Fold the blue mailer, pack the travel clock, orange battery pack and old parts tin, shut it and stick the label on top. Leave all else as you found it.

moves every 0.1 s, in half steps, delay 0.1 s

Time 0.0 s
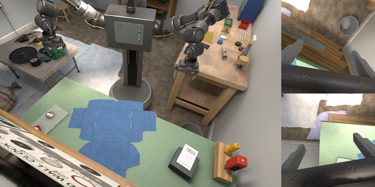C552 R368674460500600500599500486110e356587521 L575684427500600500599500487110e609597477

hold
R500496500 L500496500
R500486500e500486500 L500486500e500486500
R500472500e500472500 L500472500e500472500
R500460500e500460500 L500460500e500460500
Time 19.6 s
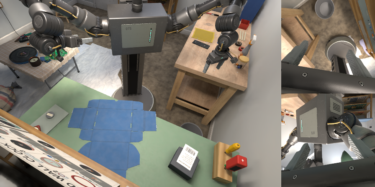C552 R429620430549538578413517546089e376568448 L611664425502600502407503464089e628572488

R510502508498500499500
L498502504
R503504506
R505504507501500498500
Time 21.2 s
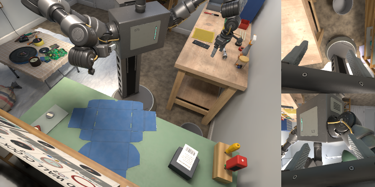C552 R458620415523539589403519516089e401568416 L633664468502600502422502437089e630573530

L502504492 B529500498
R508506490 B542500500
R514504487 B550500501
B553501502
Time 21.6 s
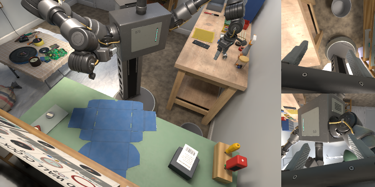C552 R461620406524539589404520517089e408568406 L637663457502600502422503438089e635573516

R509514471 B552501502
B541500499
B527500499
B511500500
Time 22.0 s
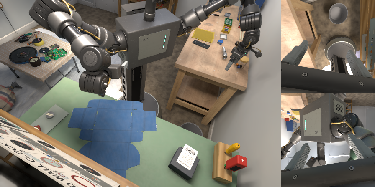C552 R475622381523538590403518518089e421567386 L650667433501600504422503438089e645574495

B501500496
B497500485
R468488574 B497500473
R478492552 L465482538 B498500461
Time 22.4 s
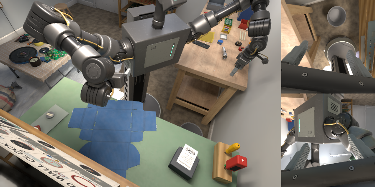C552 R475621378523539589403517518089e410569391 L653667427501600503421502438089e647574502

L474496518 B499500452
R530500471506504501500 B499500444
R548510426 L535524432 B501500439
R539520421 B502500433
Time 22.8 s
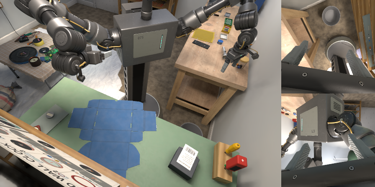C552 R454618401538541583408522531089e404568401 L636660423504600499413502451089e646573476

R509514455 L512520461 B503500428
R482500504 B499500421
R471494541495502497500 B497500419
B497500419
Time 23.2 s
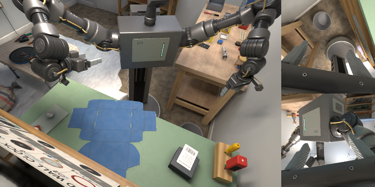C552 R442621396554538575416517552089e391567423 L624667380501600504405503470089e640573443

R500494541 B497500421
R515498510 B496500422
B495499426
B500499431
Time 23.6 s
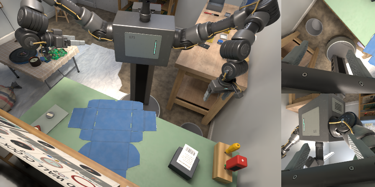C552 R423619427571540558432521570089e379568455 L596662367502600499400502494089e627573414

B503499439
R495500504 L497496505 B503500447
B502500455
B502500464
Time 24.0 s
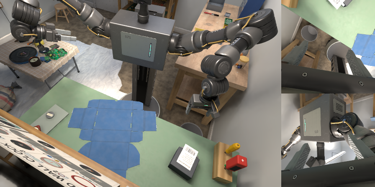C552 R412621438581539544446519582089e376568478 L571665348503600501401503513089e611573392

L506504497 B501500475
B501500486
R499500493500498500500 L501502498
hold
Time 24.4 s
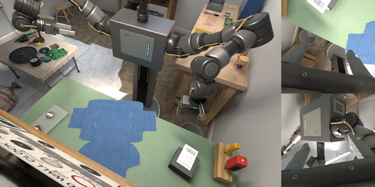C552 R409621447584539537453519586089e376568489 L560665343503600501402503521089e603573383

L503496506
hold
hold
hold
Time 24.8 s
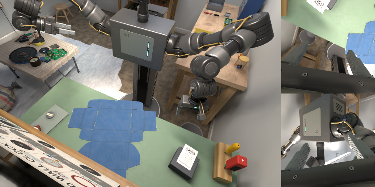C552 R410620448584539537453520586089e377567489 L560664344503600500402503521089e603573383

hold
R501500503
hold
hold
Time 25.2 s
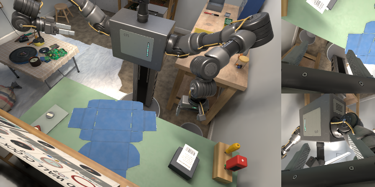C552 R409620447584539537453520586089e377567489 L560665344503600500402503521089e603573383

hold
hold
hold
hold
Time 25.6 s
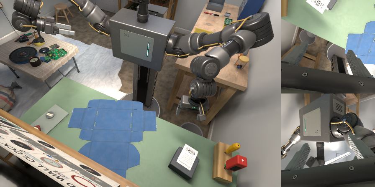C552 R409620447584539537453520586089e377567489 L560665344503600500402503521089e603573383

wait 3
R496500503500502500500
R493498508498504499500
R489498512496506498500
R484498516495508497500
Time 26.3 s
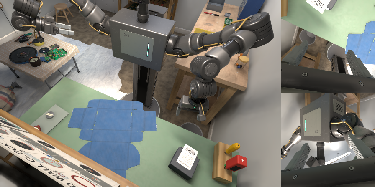C552 R409620448585539536454520586089e376568490 L560665344503600500402503521089e603573383

R481500522493510496500
R478500527491512495500e486518559
R475502529491512495500e485522565
R473504533490514492500e485528569
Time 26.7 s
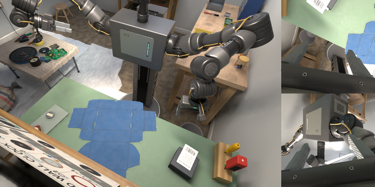C552 R405620452588539528461525588089e374570499 L560665344503600500402503521089e603573383

R473508536490514490500e481536572
R475512537488514489500e479546575
R476516535487514486500e479554575
R479522534486512483500e477566570
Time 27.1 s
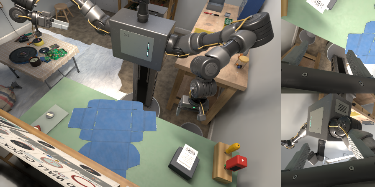C552 R400622459593534516472534590089e370578514 L560664344503600500402503521089e603573383

R484526530486510481500e476574564
R486530525484508480500e474582559
R493536517485504478500e474592547
R500540509485500478500e472598535
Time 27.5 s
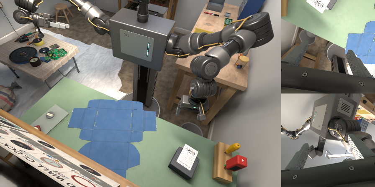C552 R396627466597523505485547587089e365593529 L560664344503600500402503521089e603573383

R504542497485500478500e471604519
R506550481481500480500e469606503
R511564456475504486500e466610483
R514578425469510494500
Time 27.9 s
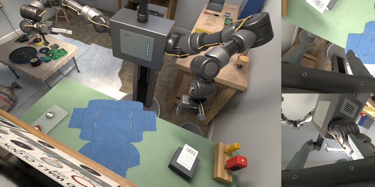C552 R396636465600508503493559581089e359615533 L560664344503600500402503521089e603573383

R518588400467512502500
R527592385466512508500e467594420
R536590381469508515500e474576406
R546582379470504522500e481556394
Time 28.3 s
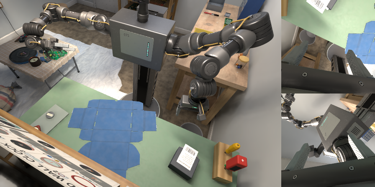C552 R400654447600507495499576565089e352637521 L560664344503600500402503521089e603573383

R552576385471500527500e485538387
R558574390471496532500e491522383
R557568397473492536500e498504380
R553562404475490541500e504488381
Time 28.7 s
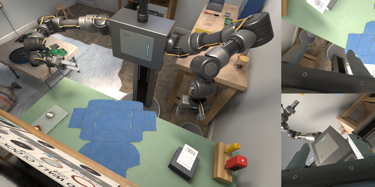C552 R410670423597522493484586548089e348646497 L560664344503600500402503521089e603573383

R544556412473488545500e508476386
R536552422473486549500e515460394
R527546430475484550500e521454400
R513538439476484548500e522446414
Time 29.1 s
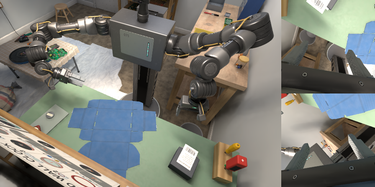C552 R420682404587550496453584529089e350642473 L560665344503600500402503521089e603573383

R503532445477482546500e525444422
R496524450478484545500e530442434
R491518454480484544500e528444440
R486512460483486539500e530448450
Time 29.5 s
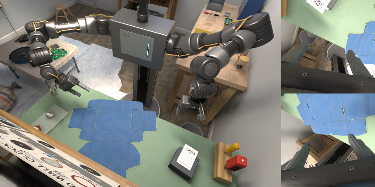C552 R422689392566575495426566508089e355630456 L560665344503600500402503521089e603573383

R483506465486488533500e527454460
R483504472486490529500e523460471
R485502478489492524500
R488500484493494517500
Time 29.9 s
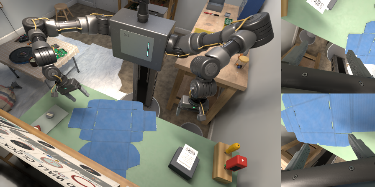C552 R418691384546588492411546495089e360621447 L560665344503600500402503521089e603573383

R491498491496496511500
R496498495
hold
hold
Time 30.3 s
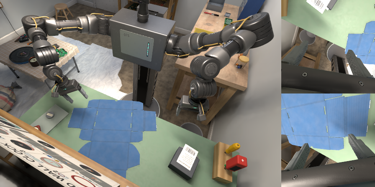C552 R416691382538592490408537490089e362618445 L560665344503600500402503521089e603573383

hold
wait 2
R499500497
hold
hold
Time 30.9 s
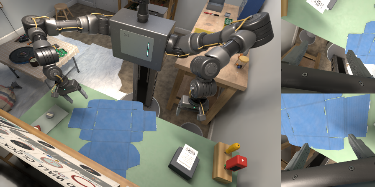C552 R416691382538592490408538491089e363618444 L560665344503600500402503521089e603573383

hold
R500498500 L500498500
R500488500e500484500 L500488500e500488500
R500472500e500468500 L500472500e500472500
R500456500e500456500 L500456500e499458502
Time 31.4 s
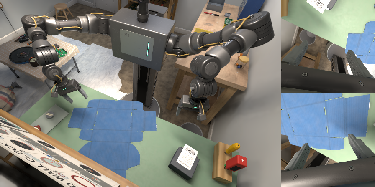C552 R416689381538592490408538491089e363617444 L560663344503600500402503521089e603573383

R502450501e500454500 L501450503e500454504
R500450500e500454500 L501450503e501454503
R500458500e500458500 L500460500e501458498
R500476500e498470499 L498476499e501470494
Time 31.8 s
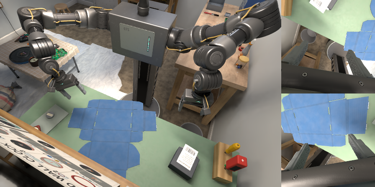C552 R416679381538592490408538490089e363607444 L560652344503600500402503521089e603563384

hold
L500500500
hold
hold
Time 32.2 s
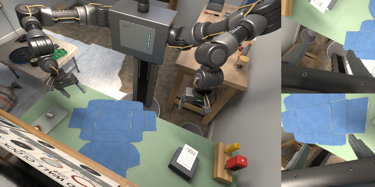C552 R416677381538592490408538491089e363603444 L560651344503600500402503521089e603560383

hold
hold
L503498499
L510498499499496502500
L520498497498492504500
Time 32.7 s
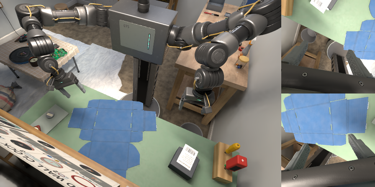C552 R416677381538592490408538491089e363603444 L560651344503600500402503521089e603560383

L530498496496488503500
L540498497495486504500e533506523
L548498497496482507500e542506532
L556500499495478509500e551514535
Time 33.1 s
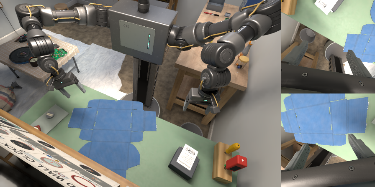C552 R416677381539592490408538491089e363603444 L566650343500600498401501513089e609561386

L561504502495476509500e559522537
L563512505496474511500e566532538
L564520508497472514500e568540542
L560528511498472515500e569550540
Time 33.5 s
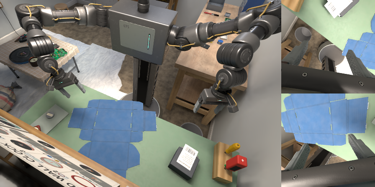C552 R416677381539592490408538491089e363603444 L578651343493600495400493496089e622566394

L554538514499472518500e570562539
L544548515501472519500e568572535
L530558516505474521500e560580528
L515568518506478522500
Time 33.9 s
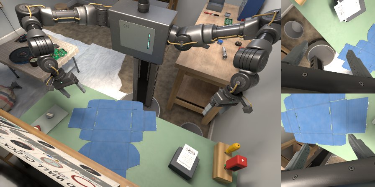C552 R416677381539592490408538490089e363603444 L590659346482598492405480476089e637578402

L497574519508480523500e547598514
L474578518510484524500e537608502
L455580516510490524500e525608491
L436576513511494522500e511608476
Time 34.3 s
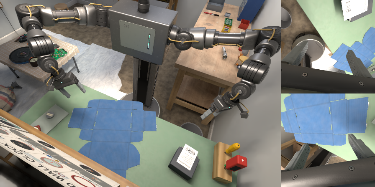C552 R416677381539592490408538490089e363604444 L589674349466594494414466461089e646599405

L419570510511500522500e497604464
L403564510510504519500
Re500502500 L392556509509508516500e472592443
L386544512508512514500e460576432
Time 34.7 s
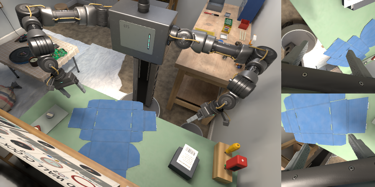C552 R416677381538592490408538491089e363603444 L573689352452588501421457457089e646621398

L378532510506518510500e448562425
L378528515503520506500e437552420
L389518514501522503500e433532422
L396510515498522499500e430518425
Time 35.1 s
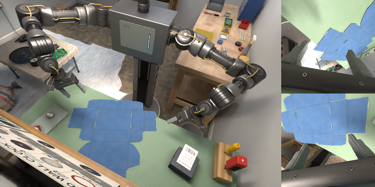C552 R416677381538592490408537491089e363604444 L549697354446584511419453464089e636635383

L405504514496522495500e423504423
L417500514495522493500e424492431
L428498510493522492500e424480435
L438496509491520491500e428472444
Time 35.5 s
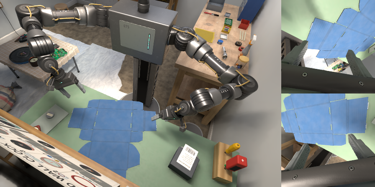C552 R416677381538592490408538491089e363604444 L529699358451585517414455479089e620637368

L450496507488518489500e431466451
L460494506488518489500e435462457
L470494501489516487500e440462464
L476492498488512489500e447462471
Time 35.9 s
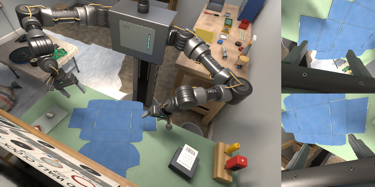C552 R416677381538592490408538491089e363604444 L518698359460590517408460494089e606630358

L481494497490510490500e455464478
L488494498491508491500e463470484
L493496496490506492500e472474489
L495496497494506494500e480478491
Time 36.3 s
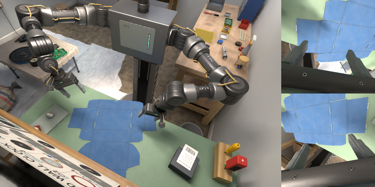C552 R416677381538592490408538491089e363604444 L514697359468594513406468504089e596623353

L496496498496504495500
hold
hold
hold
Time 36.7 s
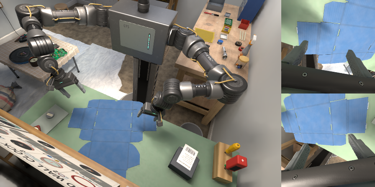C552 R416677381538592490408538490089e363604444 L513696358472595510405471508089e593619352

hold
L501500498
L497500496
hold
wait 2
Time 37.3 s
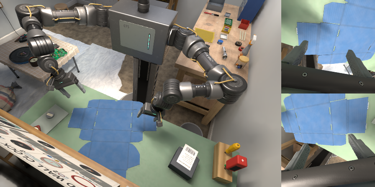C552 R416677381538592490408538491089e363604444 L513696358472595510405471508089e592619352

R504526468500504509493 L493506487494498494494
R509550434499506518486 L486512476488494489486
R512566415499508522500 L479516468485494485500
R510566412499508522490 L480518466484494484487
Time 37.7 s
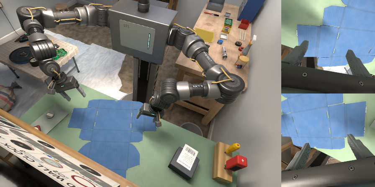C552 R417682376533594489406532492078e367605437 L512697356475597506404475508080e588619350

R510566416498508524500 L478516470483494486500e432482487
R509562421496508523492 L480514473483492486493e432468490
R512562420496508523500 L480514473484492484500e424466492
R510558423497508521500 L482514474485494485500e429472495
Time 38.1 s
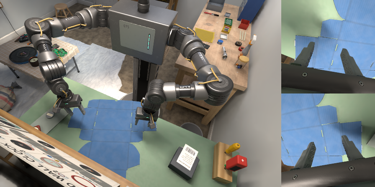C552 R419695358517598488401517497060e382610420 L507701349485599494401486505060e574615348

R506538448498506515500 L487510482489496491500e455482498
hold
hold
hold
